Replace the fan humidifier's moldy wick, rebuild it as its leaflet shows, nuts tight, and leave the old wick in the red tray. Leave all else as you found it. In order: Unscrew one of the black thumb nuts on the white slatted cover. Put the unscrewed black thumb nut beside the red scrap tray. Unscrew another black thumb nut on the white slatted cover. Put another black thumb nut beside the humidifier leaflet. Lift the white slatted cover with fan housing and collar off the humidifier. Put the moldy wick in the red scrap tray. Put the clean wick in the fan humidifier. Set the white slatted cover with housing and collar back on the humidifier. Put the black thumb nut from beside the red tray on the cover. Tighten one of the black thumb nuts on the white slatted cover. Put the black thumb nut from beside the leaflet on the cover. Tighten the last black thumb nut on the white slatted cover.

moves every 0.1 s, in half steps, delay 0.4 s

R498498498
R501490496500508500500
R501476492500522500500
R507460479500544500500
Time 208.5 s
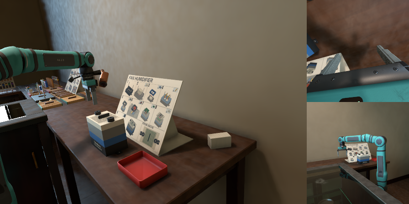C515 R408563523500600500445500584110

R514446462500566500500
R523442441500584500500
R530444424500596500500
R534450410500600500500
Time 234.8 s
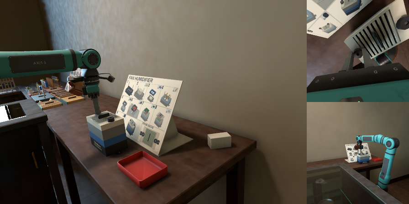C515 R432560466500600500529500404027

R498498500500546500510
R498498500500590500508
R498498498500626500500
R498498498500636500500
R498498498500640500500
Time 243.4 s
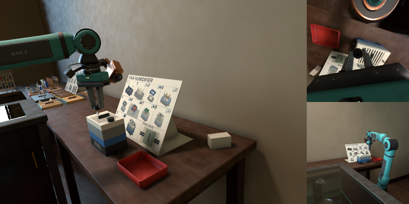C515 R445546429499600501411499546027

R511610455498602500500
R508618461498600500500
R507624471498594500500
R503624480498582498500
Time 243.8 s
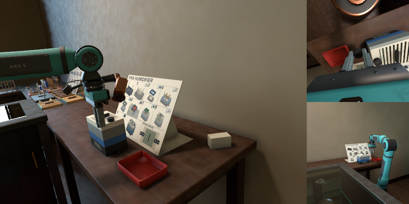C515 R448560419499600501452499588027

R502602488498558498500
R499574494
R498540498
hold
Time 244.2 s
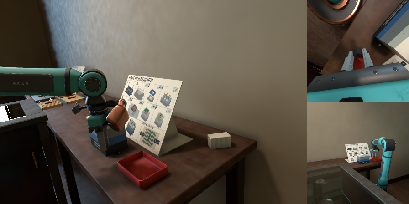C515 R450577413499600500503500600027

hold
R498500500502500500500
hold
hold
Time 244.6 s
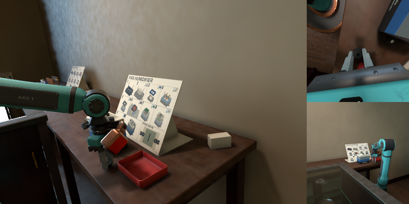C515 R451594411500600500534500594027

hold
R498500500500500500515
hold
hold
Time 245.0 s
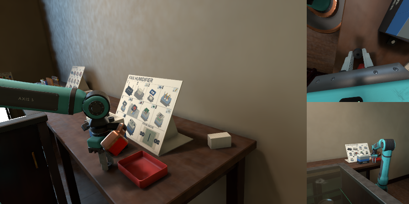C515 R451595411500600500534500594027

hold
hold
hold
R498478498
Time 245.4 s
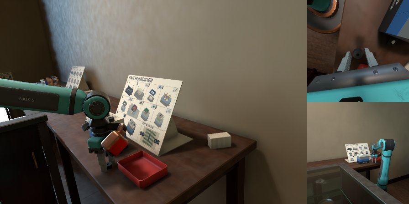C515 R450595411500600500534500594042

R498454498500502500500
R498418500500506500500
R500390502500512500500
R499368504500522500500
R499356508500530500500
R498350514500542500500
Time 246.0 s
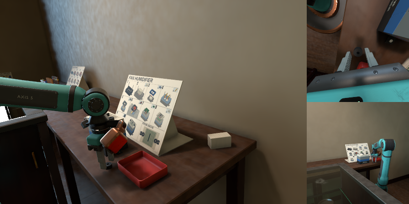C515 R450591411500600500535500594042

R499350522500550500500
R499352532500564500500
R498358542500574502500
R498376554500586502500
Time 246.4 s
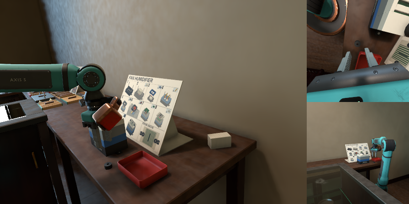C515 R450569411500600500547500588042

R497398562500594502500
R498432568500598500500
R499462571502600500500
R502496569502600500500
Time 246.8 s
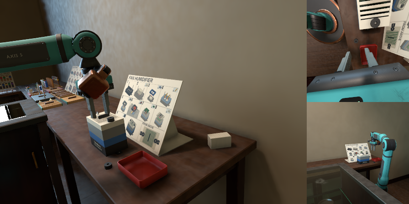C515 R450548416501600500572499570042

R504524567502600500500
R507562560502598502500
R508590552502592502500
R507612533502572500500
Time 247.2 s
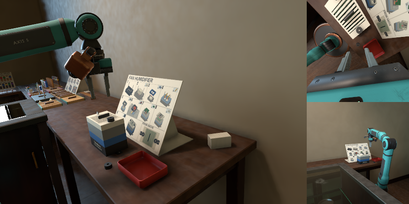C515 R450534428501600500599499514042

R503616519500550500500
R501598508
R500572502
R498540500
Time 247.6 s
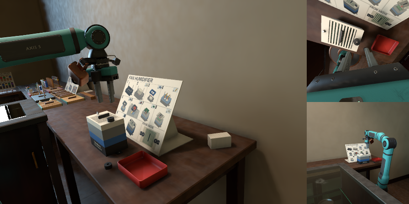C515 R452544438500600500591500460042

R498518500502500500460
R498502500502500500460
R498498500500500500460
R498498498500500500473
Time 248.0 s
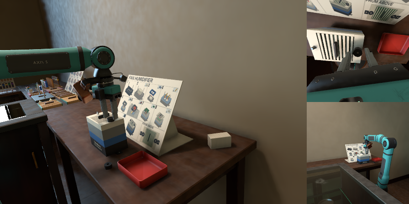C515 R452560440500600499584500446042

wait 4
R498498498500456500500
R498498498500410500500
R498498498500372500500
R498498498500360500500
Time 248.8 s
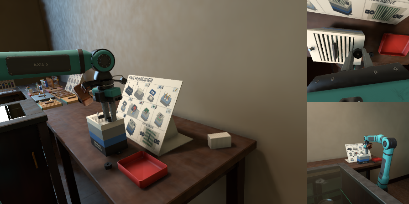C515 R452561440500600500584500445026

R498498498500360500500
R500498498500360500500
R500498498500360500500
R500498498500360500500
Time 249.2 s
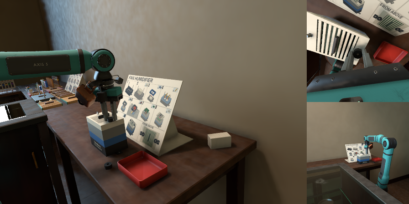C515 R452561440500600500598500482026

R500498498500360500500
R500498498500360498500
R500498498500360498500
R500498498502360500500
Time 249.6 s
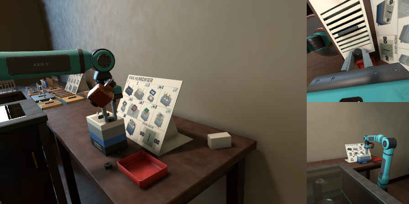C515 R452561440500600500580500559026

R500498500502360500500
R500498500502360500500
R500498500502360500500
R500498500502360500500
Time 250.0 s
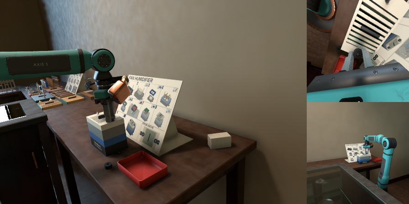C515 R452561440500600500512500599026

R500498500502360500500
R500498500502360500500
R500498500502360500500
R500498500502358500500
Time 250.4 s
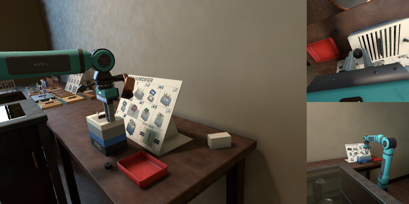C515 R452561440500600499436500576026

R500498500502358502500
R500498500500360502500
R500498500500360502500
R498498500500360500500
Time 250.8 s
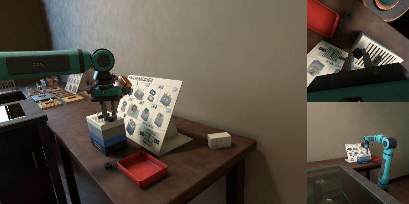C515 R452561440500600499400500505026

R498498500500360500500
R498498500500368500500
R498498500500406500500
R498498500500448500500
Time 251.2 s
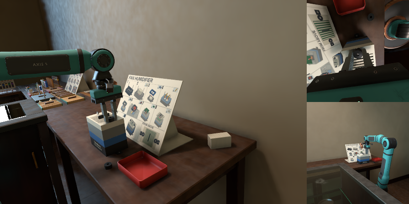C515 R452561440500600500428500430026

hold
hold
hold
hold
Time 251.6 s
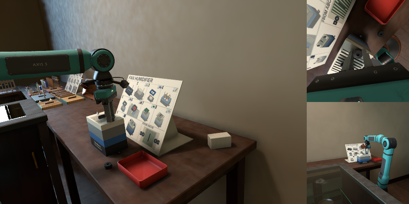C515 R452561440500600500489500401026

R498498500500546500510
R498498500500592500509
R498498500500628500500
R498498498500638500500
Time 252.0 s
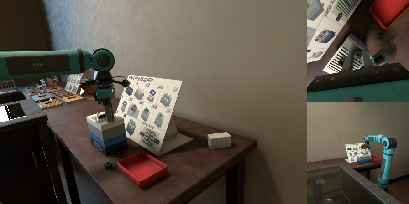C515 R452561440500600500503500400026

R498498498500638500500
R498498498500640500500
R498498500500640500500
R498498500500640500500
